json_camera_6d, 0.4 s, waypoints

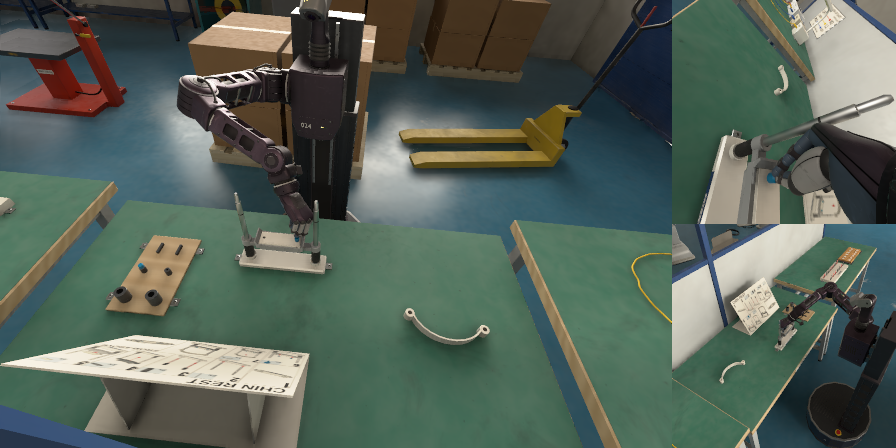R -99 27 797, -22 80 56, 78 49 -39, 0, tips 8 37 103, 16 38 104, 5 37 58, -8 34 51, -18 33 47. Base. Camera 741, 6 -68 -73
{"arm": {"position": [-0.099, 0.027, 0.797], "rotation": [0.590, -0.351, 0.727, 0.777, 0.491, -0.394], "gripper": 0.000, "thumb": [0.008, 0.037, 0.103], "index": [0.016, 0.038, 0.104], "middle": [0.005, 0.037, 0.058], "ring": [-0.008, 0.034, 0.051], "little": [-0.018, 0.033, 0.047]}, "base": [0.000, 0.000, 0.000]}

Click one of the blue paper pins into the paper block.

{"arm": {"position": [-0.101, 0.031, 0.800], "rotation": [0.591, -0.351, 0.726, 0.777, 0.491, -0.395], "gripper": 0.001, "thumb": [0.013, 0.042, 0.102], "index": [0.015, 0.035, 0.103], "middle": [0.005, 0.037, 0.058], "ring": [-0.008, 0.034, 0.052], "little": [-0.018, 0.033, 0.047]}, "base": [0.000, 0.000, 0.000]}
